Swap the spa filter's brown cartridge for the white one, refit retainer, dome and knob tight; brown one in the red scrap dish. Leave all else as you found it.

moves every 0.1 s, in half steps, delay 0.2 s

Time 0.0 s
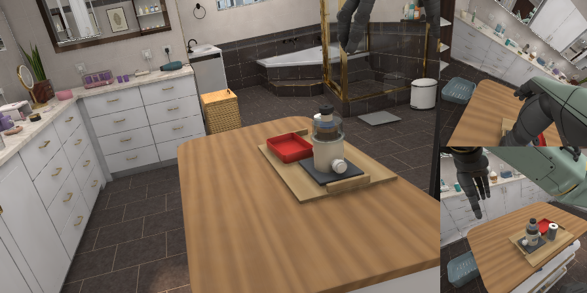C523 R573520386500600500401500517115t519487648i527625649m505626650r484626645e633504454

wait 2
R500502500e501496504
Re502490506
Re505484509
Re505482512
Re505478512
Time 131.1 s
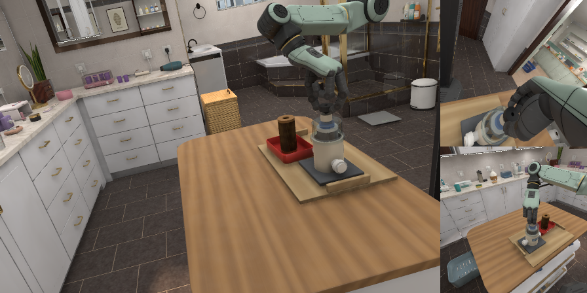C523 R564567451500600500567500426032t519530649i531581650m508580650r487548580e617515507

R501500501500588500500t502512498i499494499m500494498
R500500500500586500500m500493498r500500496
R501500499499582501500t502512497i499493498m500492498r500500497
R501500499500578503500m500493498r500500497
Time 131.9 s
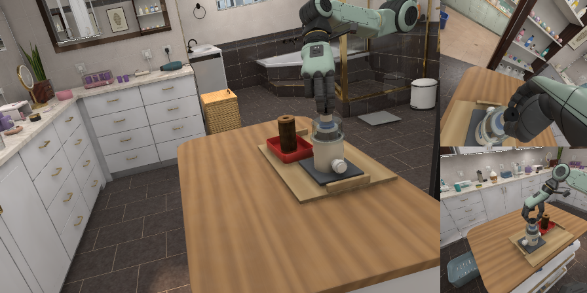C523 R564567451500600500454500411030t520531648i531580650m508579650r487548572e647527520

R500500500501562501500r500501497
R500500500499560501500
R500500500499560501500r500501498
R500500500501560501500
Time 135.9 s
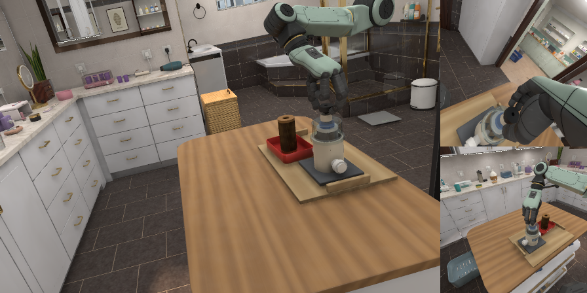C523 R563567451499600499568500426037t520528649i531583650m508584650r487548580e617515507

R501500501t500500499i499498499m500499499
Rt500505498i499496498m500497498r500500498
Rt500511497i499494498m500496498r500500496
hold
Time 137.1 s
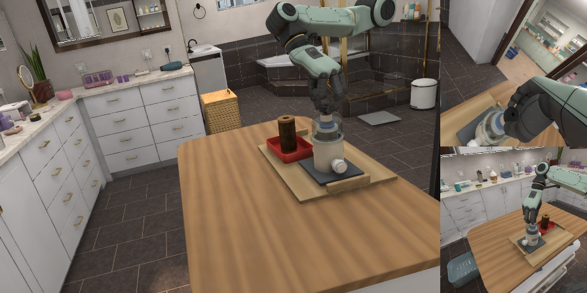C523 R564567451500600500540500408030t519531648i531580649m508580650r487549571e622518510

R500500500500580503500i499493499
R500500500501576501500r500502499
R500500500500570500500
R500500500499566501500
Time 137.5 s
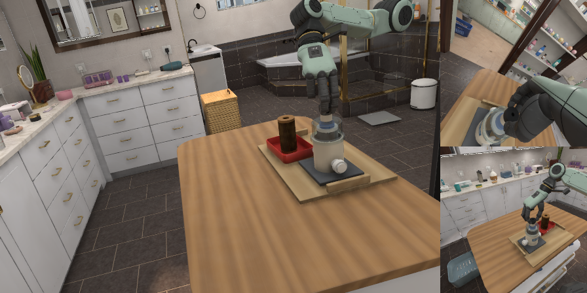C523 R564567451501600500472501404029t519531649i531579650m508580650r487551568e643526519

R500500500500564503500
R500500500501562501500
R500500500500560500500
R500500500500560500500
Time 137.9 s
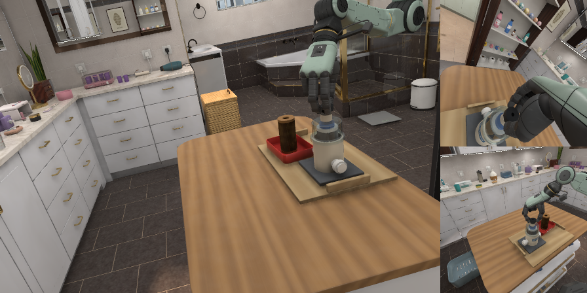C523 R564567451500600500434500425029t519531649i532579650m508580650r487552568e650528521

R500500500500560500500
R500500500501560501500
R500500500501560501500
R500500500500562500500
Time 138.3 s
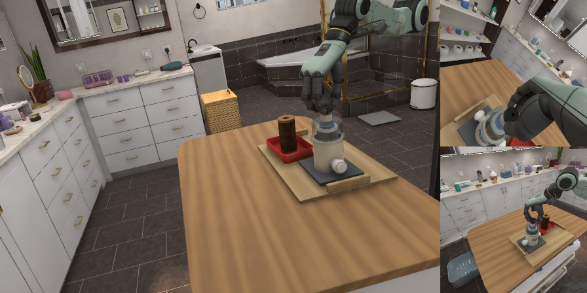C523 R564567451500600500408500462029t519531649i532579650m508580650r487552568e654529521

R500500500500564500500t503512497
R500500500501570499500
R500500500501574499500
R500500500500576500500
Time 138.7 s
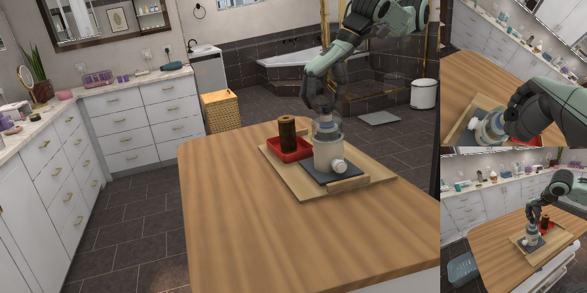C523 R564567451500600500401500517029t520531649i532579650m508579650r487552568e651527514

R500500500500582500500
R500500500501582499500t501510498i498494499m500496499
R500500500501554499500t500504499i499498499m500498499
R499500501501516499500t500499500i501500500m500501500
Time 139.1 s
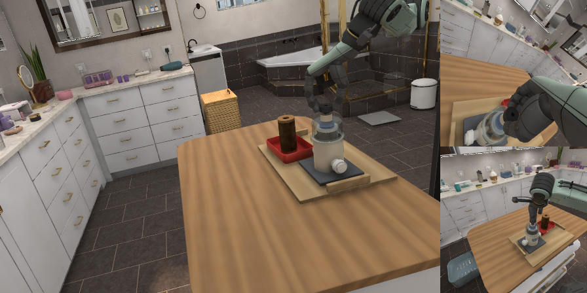C523 R564567451499600499428500570029t520531649i531579650m508579650r487552568e642522500

R499500501500472497500i501501500
R500500500500434497500i500501500m500501500
R501500501500420500500t500499500i500502500m500501500
R501500501499420501500t500498500i500503500m500502500
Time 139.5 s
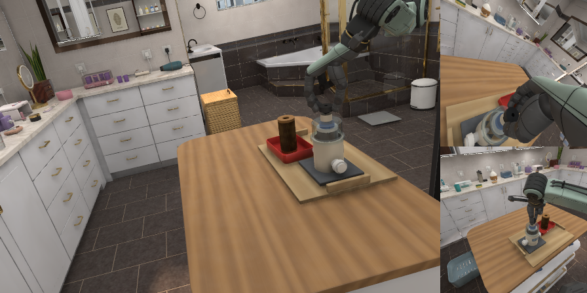C523 R564567451501600500418500558033t521529649i532580650m508581650r487552568e644524503

R500500500499422501500t499494500i500507500m500506500r500499502
R500500500499428501500t499493500i499509500m500508500r500498506
R500500500499432501500t499495500i499506500r500499506
R500500500497436500500r500499507
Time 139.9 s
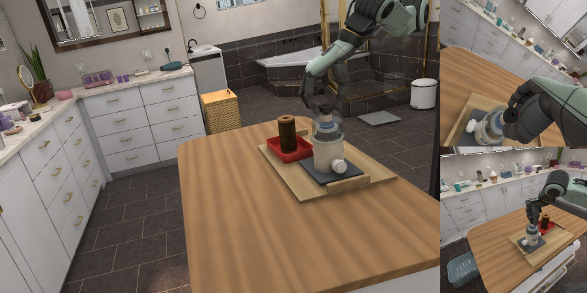C523 R564567451500600501400500504044t520524649i532587650m508586650r487551570e652528516

R500498500497438500500r500499506
R500500500499438501500r500498505
R500500500499440501500t500501500
R500500500499440499500
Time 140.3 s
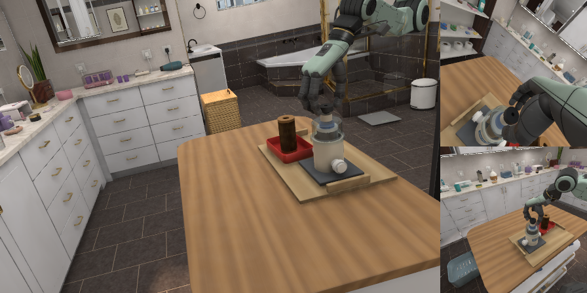C523 R564567451500600500410500457049t520522649i531590650m508589650r487549578e654529521

R500500500499440499500
R499500501500438500500
R499500501500438500500
R500500500499438499500
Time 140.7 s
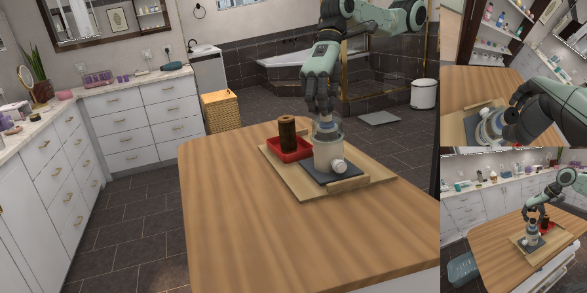C523 R564567451500600500439500421048t520523649i531590650m508589650r487548579e651528521

R500498500499432499500
R500500500500428500500
R499500501500426500500
R499500501501420499500
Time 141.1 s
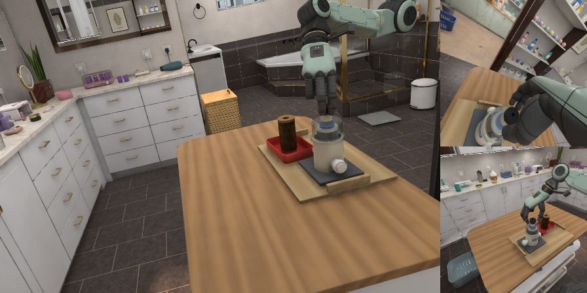C523 R564567451499600500486500401048t520523649i531590650m508589650r487548579e640526518

R499500499501414499500t500501500i500498500
R499500499501410499500t500504500i500494500m500496500
R500500500501410499500t500508500i500491500m500493500
R500498500501426499500t500510500m500490500
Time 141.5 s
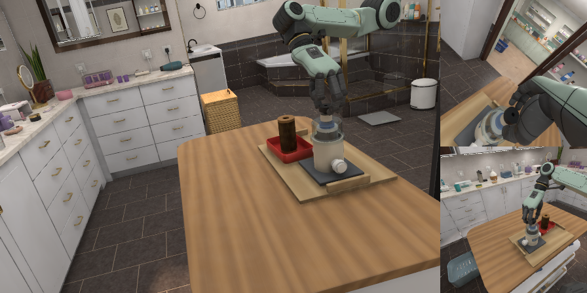C523 R564567451499600499548500412045t520524649i531588650m508589650r487548579e623519511

R500498500501464499500t500509500i500493500m500494500
R501498501501506499500t500499500i500494500m500495500
R503500500501550499500t499501499i500497499m500499500
R501500501501580499500t500507498i499496498m500497499r500501499
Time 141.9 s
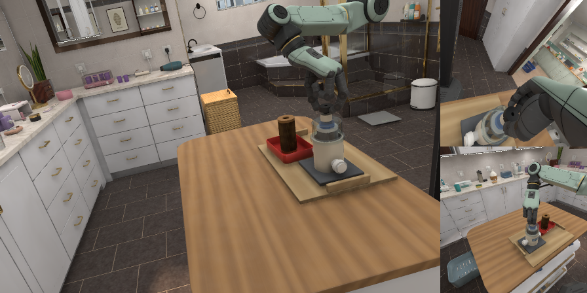C523 R563567451500600499573500432031t520531649i531581651m508581650r487548579e615513506

R500500503500588500500t502514497i499495498m500496498r500500496
R501500501500588500500t503514497i499494498m500495498
R500500500499584501500i499493498m500494498r500500496
R501498499499580501500r500500497
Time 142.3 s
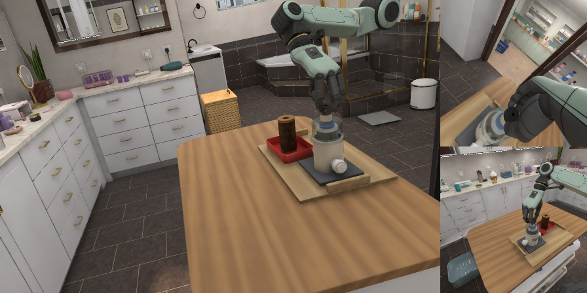C523 R564567451501600500517500401030t519532648i531580650m508580650r487548576e631522514

R501498499501576501500r500500497
R500498500501572501500r500501497
R500498500499566501500r500501497
R500498500499562501500
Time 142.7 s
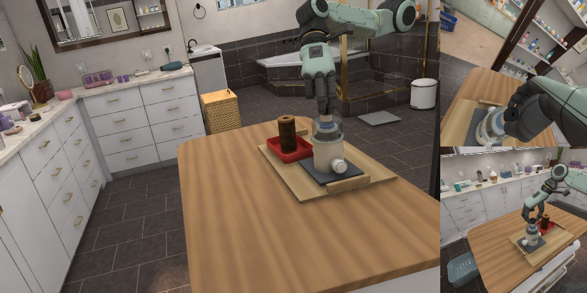C523 R564567451501600501460501408029t520531648i531580650m508580650r487549572e645527519

R500498500500562503500r500501497
R500498500501560501500
R501498499501560501500
R500498500501560501500r500502498
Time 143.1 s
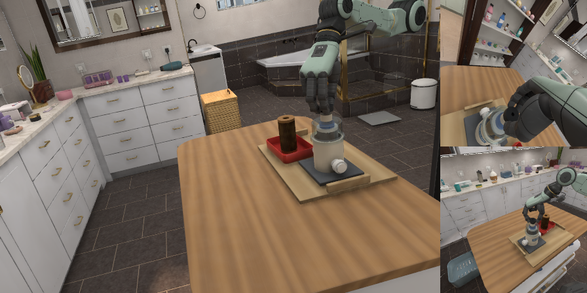C523 R564567451501600500423500436029t520532648i531580650m508580650r487550569e653528521

R500498500500560500500
R500500500500560500500
R500500500500562500500
R500498500500564500500
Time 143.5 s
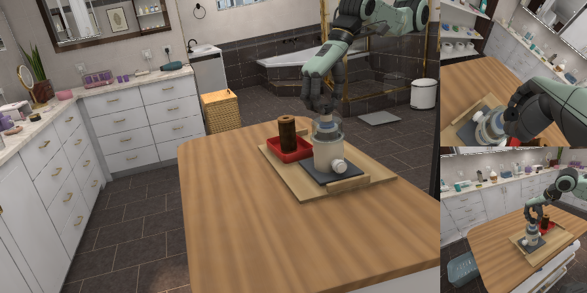C523 R564567451500600500403500477029t520531648i531580650m508580650r487552567e654528520

R500500500500568500500
R499500499500574500500
R500498500501578499500
R500500500501580499500
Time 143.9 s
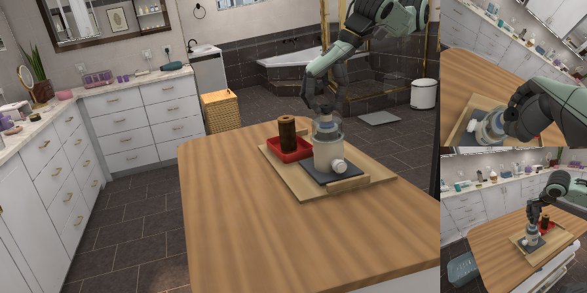C523 R564567451500600499404500529029t520531648i531580650m508579650r487552567e649527511

R497500500501582499500t502512498
R499498501501558499500t501505499i499497499m500498499
R499498501501520499500t501500500i500501500m500501500
R499498501501476499500t501500500
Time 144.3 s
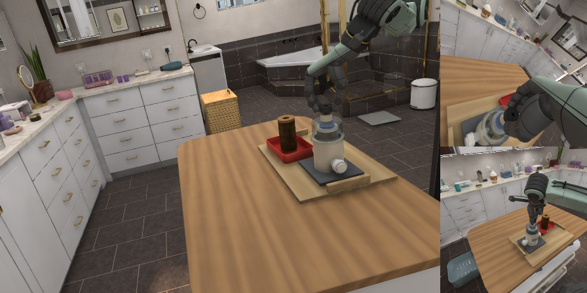C523 R564567451500600500434500575030t520531649i531580650m508579650r487552567e640522498

R500500500500438500500t501500500i500501500m500501500
R501500501500420500500t500500499i500502500m500501500
R501500501500420500500t499499500i500503500m500502500
R501500501499422501500t499495500i500506500m500506500r500499502
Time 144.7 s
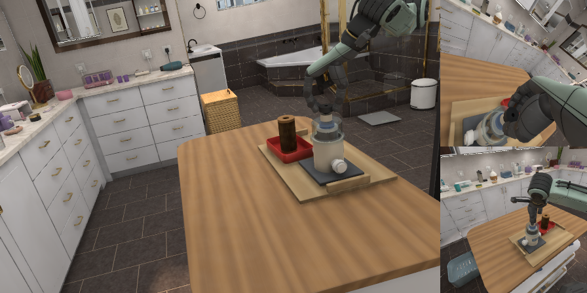C523 R564567451500600501411500546034t521529649i531581650m508581650r487552567e646525506

R500502500497426500500t499493500i500507500m500508500r500498506
R500502500497432500500t499495500
R501500501499436501500r500499506
R501500501499436501500i499501500r500499506
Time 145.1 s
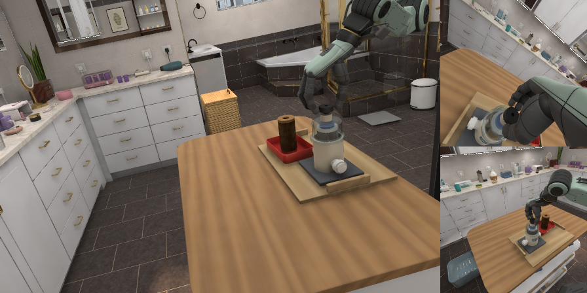C523 R564567451500600500400500492047t520523649i531588650m508589650r487550572e653528517

R500500500499438499500r500499506
R500500500499440499500r500499504
R500500500497440500500r500499502
R500500500497440500500
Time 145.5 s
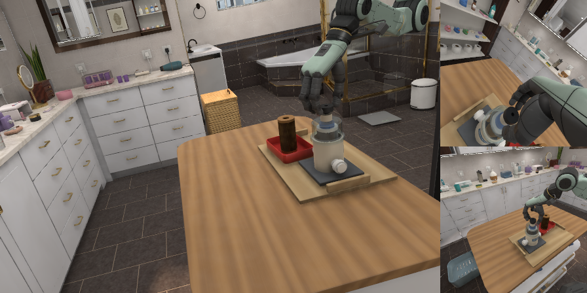C523 R564567451500600501415501448048t519522649i530589650m508590650r487549579e654528521

R500500500500440500500r500500501
R500500500500438500500
R499500501500436500500
R499500501499434499500
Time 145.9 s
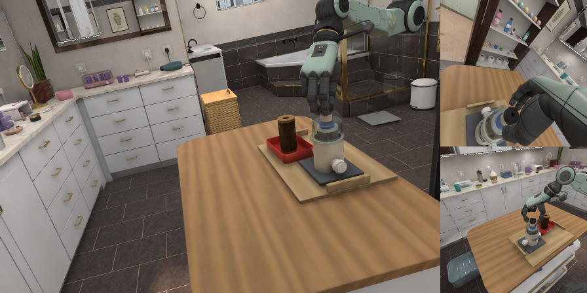C523 R564567451500600500448500415048t519522649i530589650m508590650r487549580e649528521

R500500500499430499500
R500500500501426499500
R499500501501420499500
R500500500501414499500t500501500
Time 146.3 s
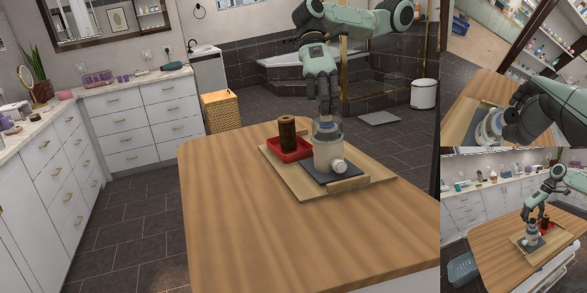C523 R564567451499600500498500400048t519522649i530589650m508590650r487549580e637525517

R500500500501410499500t500504500i500497500m500496500
R500500500501410499500t500508500i500493500m500493500
R500498500500422497500t500510500i500490500m500490500
R501498499501456499500t500503500i500496500m500497500
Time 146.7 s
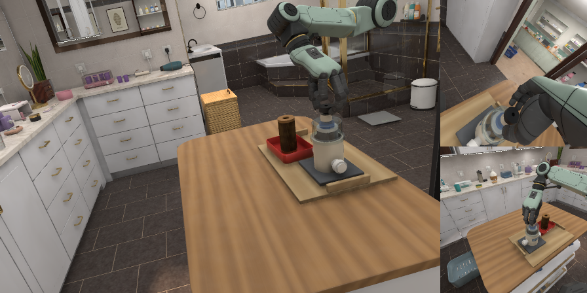C523 R564567451499600499561500421041t520526649i530586650m508586650r487549580e619516509

Rt500503499m500499499r500500499
Rt500508498i500499499m500498499r500500496
Rt501512497i500496499m500496498
R500500500r500500496
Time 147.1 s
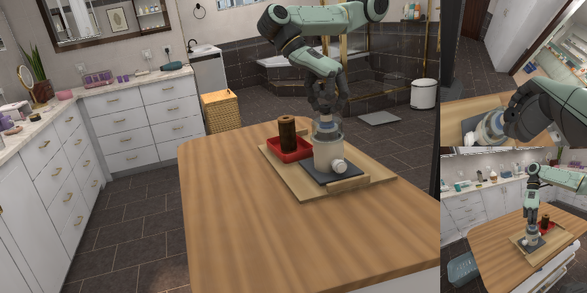C523 R564567451500600500575500434033t520530648i530582650m508582649r487549579e615513505

R500500500500502500500t501512498i499496500m500495499r500500497
R501498499500516500500t501510498r500500497
R501500499500548500500t500509498r500500497
R500500500500576500500t501511498r500501497
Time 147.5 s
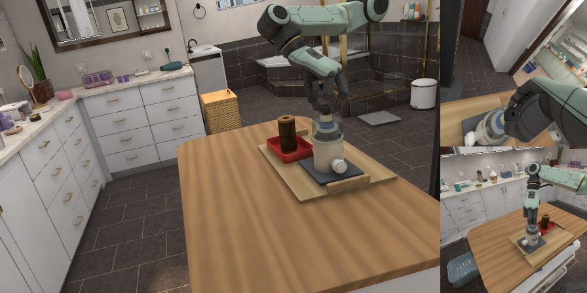C523 R564567451500600500572500430030t520532648i530581650m508581649r487549574e616514506

R501500501500588500500i500496499r500501497
R500500500500588500500r500501497
R500500500499584501500t501511497r500501497
R500500500500580503500
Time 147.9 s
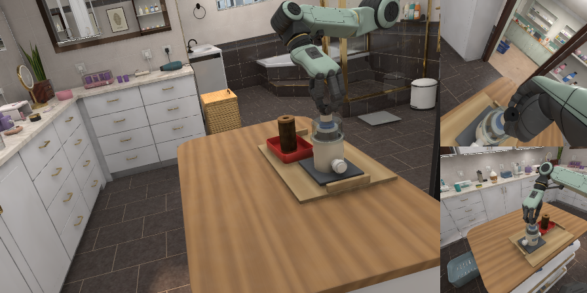C523 R564567451501600500519500402030t519532649i531580650m508581649r487550570e630522514

R501500499501576501500
R500500500500572500500r499501499
R500500500499566501500
R500500500500562503500
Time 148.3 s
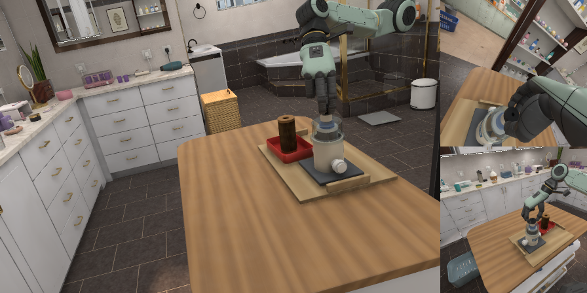C523 R564567451501600500461500408030t519532648i531580650m508581649r487551568e645527519

R500500500501560501500
R499500499500560500500
R499500499500560500500
R500500500500560500500
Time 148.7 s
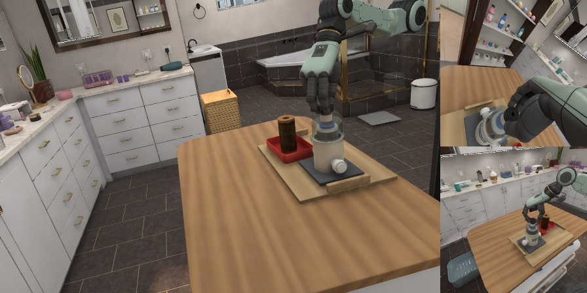C523 R564567451500600500424500435030t519532648i531580650m508581649r486551568e653528522

R499500501501560501500
R499500501501560501500
R499500501501562499500
R497500500501564499500
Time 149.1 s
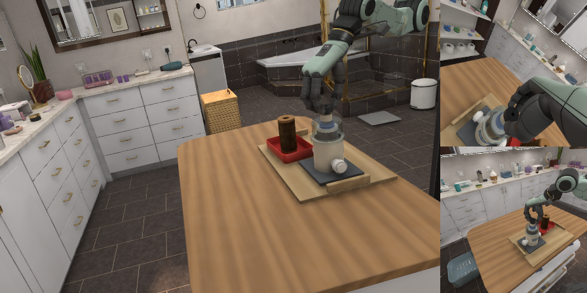C523 R564567451499600500403499476030t520532648i531580650m508581649r486551568e655528520

R497500500500568500500
R499500501500574500500
R499500501501578499500
R499500501501580499500
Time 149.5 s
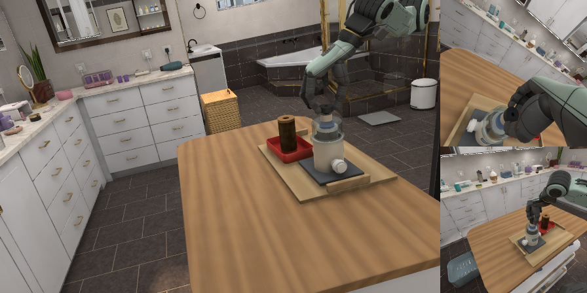C523 R564567451499600499404500528030t520531648i531580650m508580649r486551568e650527512

R499500501501584499500t502511498
R499500501501562499500t501505499i499498499m500498499
Rt501500500i500501500m500501500
R500500503500480497500t500499500
